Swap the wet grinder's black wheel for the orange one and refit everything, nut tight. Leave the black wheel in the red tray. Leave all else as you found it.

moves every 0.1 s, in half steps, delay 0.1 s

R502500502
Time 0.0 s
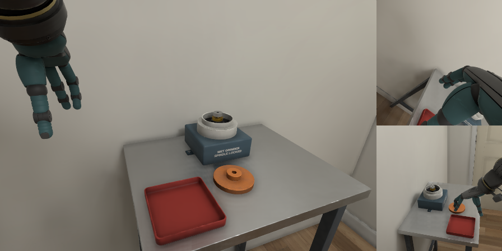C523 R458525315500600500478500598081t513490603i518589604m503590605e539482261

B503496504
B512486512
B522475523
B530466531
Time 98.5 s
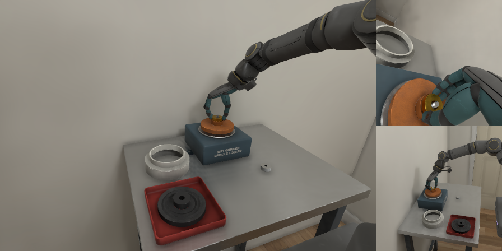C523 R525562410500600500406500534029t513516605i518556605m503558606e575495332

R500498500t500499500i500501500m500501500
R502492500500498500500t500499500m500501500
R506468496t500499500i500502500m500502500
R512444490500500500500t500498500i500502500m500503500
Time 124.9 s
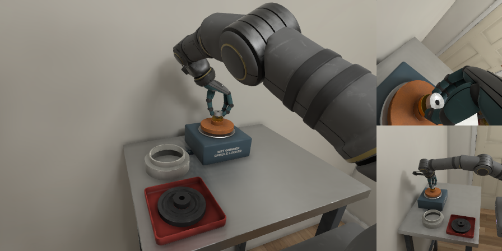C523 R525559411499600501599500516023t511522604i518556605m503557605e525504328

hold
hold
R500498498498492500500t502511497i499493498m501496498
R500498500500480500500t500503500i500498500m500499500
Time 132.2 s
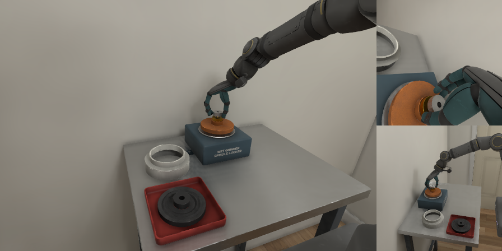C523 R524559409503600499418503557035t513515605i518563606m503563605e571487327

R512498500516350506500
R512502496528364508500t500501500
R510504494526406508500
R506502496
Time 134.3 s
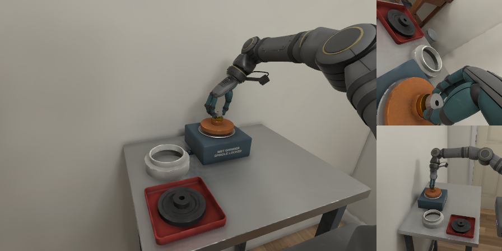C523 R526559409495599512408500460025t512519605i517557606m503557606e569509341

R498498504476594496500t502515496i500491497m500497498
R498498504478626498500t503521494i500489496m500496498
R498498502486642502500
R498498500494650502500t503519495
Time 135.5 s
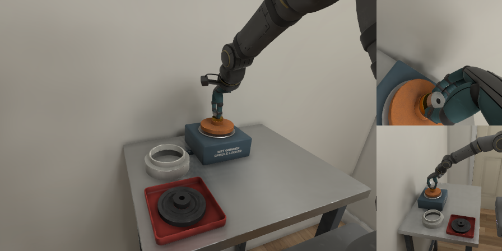C523 R525560410498600498502502600022t513523604i519557605m503558605e547478316

R500496504502648494500
R500496502502652494500
R500496502502648494500t501517495i499487496m500495498
R500496500502642496500
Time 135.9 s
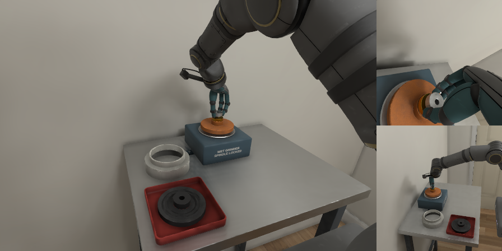C523 R525559410498600499574502567022t514521605i518556606m503556605e529487317

R498498498502610496500
R498498498500568498500
hold
hold
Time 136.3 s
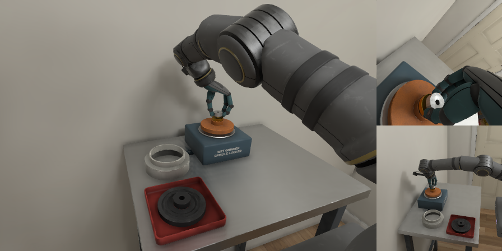C523 R525559411500600501599500517023t513521605i518556606m503556605e524504328

hold
hold
R500498498500494498500t501512497i499491498m501496499
R500498498500480498500t500503500i500497500m500499500
R500496498500442500500t500499500i500501500m500501500
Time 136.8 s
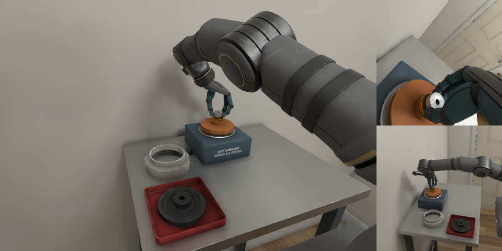C523 R525559410500600501599500515023t513521605i518557606m503557605e524506329

R500496498500404500500t500499500i500501500m500501500e513398432
R500498498500372500500t500498500i500502500m500502500
R498500496500356500500t500498500i500503500m500502500
R498502494500350500500t499495500i500506500m500505500
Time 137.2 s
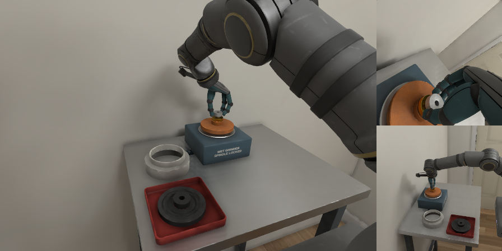C523 R525559411500600500584500554027t514519605i518558606m503558605e525493320

R498502494500350500500t499496499i500504499
R498500496500356500500t499498500
R500498498502366500500m501501500
R502494500502372502500
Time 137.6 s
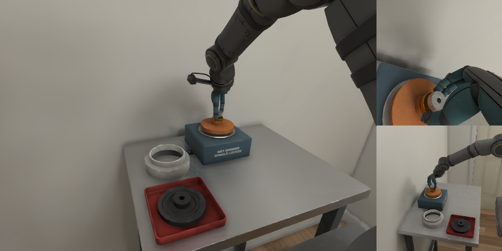C523 R525560409500600498518502598036t513515605i518563605m503563605e540480315

R504492502504374502500
R502490504502374504500
R502488504502366506500
R502488504502358506500
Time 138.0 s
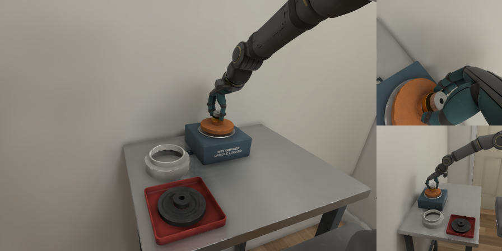C523 R525561409502600498450503586036t513515605i518563605m504564606e561480321

R506488506500352508500
R508492504502350506500
R512498502512352504500
R512502496524362506500
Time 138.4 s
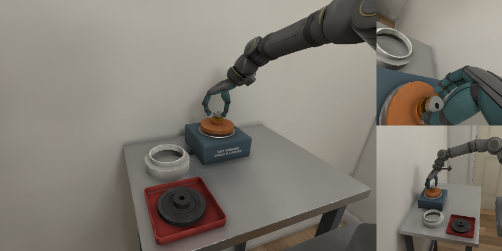C523 R524559409502600500403501524036t513515605i518563605m504563606e573495333

R510502496522400506500t500501499
R506502496
hold
hold
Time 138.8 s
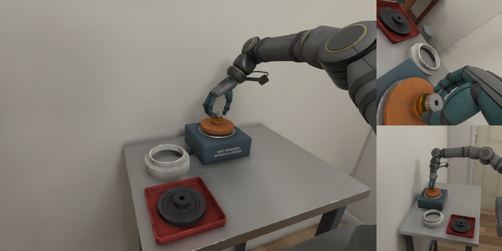C523 R525559409496599511407500463035t513516604i518563605m504563606e570508341

R502500500500498500500
hold
hold
hold
R500500500500502500500t500505500i500495500m500494499
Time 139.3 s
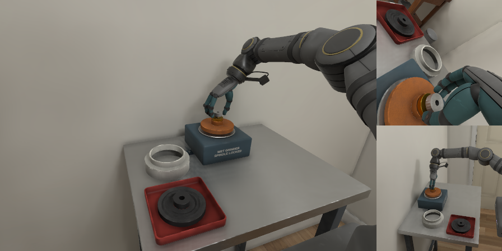C523 R526559409495599511408500460035t513516604i518563605m504563606e569509342

R500500500498504500500t500510500i500489500m500489499
R500498500496510498500t500502500i500499500m500499500
R498498500492520498500t500506499i499498499m500500499
R498498502484556496500t501512497i499496498m500499499
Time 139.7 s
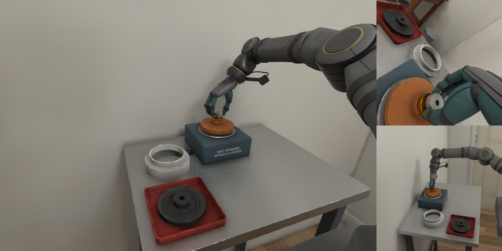C523 R526559409496599510407500463027t513519604i518558605m504558605e569509341

R496498504478594496500t501515496i499493498m500497499
R496498502482626500500t502515496i500492498m500495499
R496498500490642502500t502515496i500492498
R496498500496648502500
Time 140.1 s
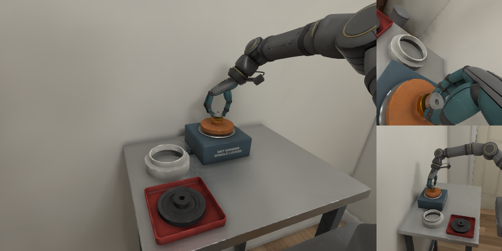C523 R525559410501600501401501513023t512521604i518556604m504557604e573501337

R498500500498650500500
R498500500500642500500
R500500500502632502500
R500500500504626502500
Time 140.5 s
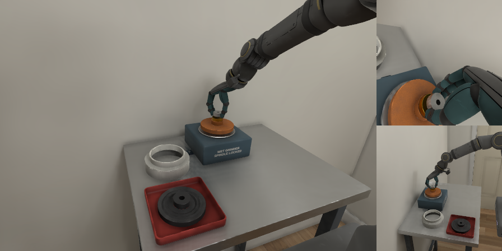C523 R525560410501600498434502575023t511521604i518556604m503557604e567483324

R500498500504622502500
R500496502502622500500
R500496504502630498500
R500496504502640496500t504512497i499490498m500493498
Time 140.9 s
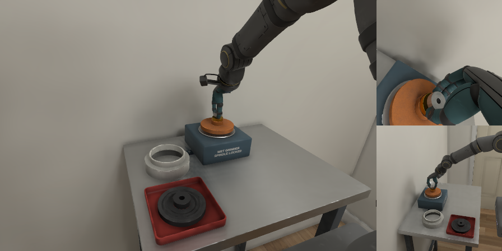C523 R525560410498600498505502600023t511523603i518558605m503559605e547479316

R500494504504648494500
R500494504504652494500
R500496502504648494500
R500496502502640496500t502515496i499492498m501496499
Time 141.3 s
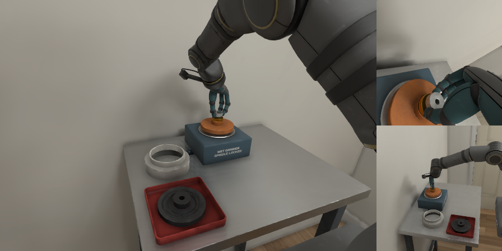C523 R525559410498600499576502565023t513521604i518556605m503557604e528488317

R500498498500606496500
hold
hold
hold
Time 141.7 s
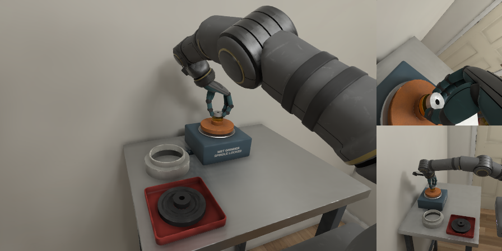C523 R525559410500600501598500518023t512522604i518557605m503557605e524505328

R500498498500502500500
hold
hold
R500498500500494500500t501509498i499495499m500497499
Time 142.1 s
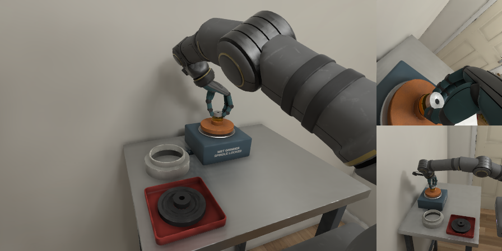C523 R525559410500600500599500514023t513522604i518557605m504557605e524506329

R500498500500480500500t500501500i500499500m500499500
R500498500500444500500t500499500i500501500m500501500
R500498500500404500500t500498500i500501500m500501500
R500498498500372500500t500498500i500502500m500502500
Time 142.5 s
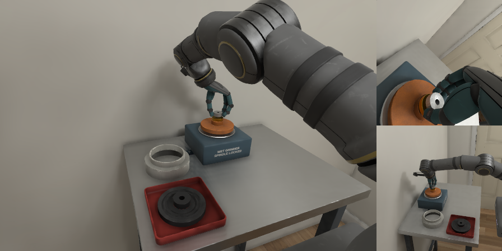C523 R525559411500600500595500531026t513520604i518558605m503559605e524503327

R500500496500356500500t500498500i500503500m500503500
R500500494500350500500t499497500m500504500
R498502494500348500500
R498500496500356500500t500498500i500501500
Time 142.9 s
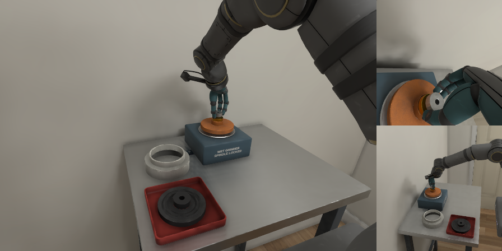C523 R525560410499600499546501589032t513517604i518561605m503562605e530485315

R500496498502368502500i500501500
R502494500504376502500i500501500
R502492502504376502500
R502490504502374502500
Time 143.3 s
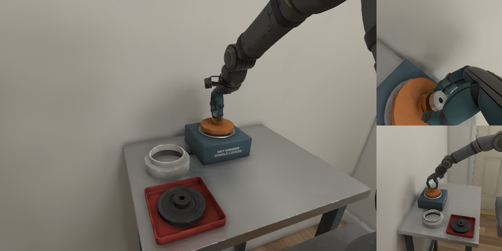C523 R525561409501600498474502597035t513516604i518563605m503564605e550478317

R502490504502366504500
R502488504500358506500
R504488504500352508500
R508492504498354508500
